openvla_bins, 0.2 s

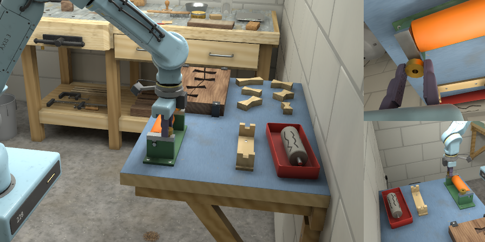R -34 14 1125, -3 91 42, 24 -40 88, 27. Camera 571, 3 -91 -42

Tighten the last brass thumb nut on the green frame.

131 129 126 125 208 165 0
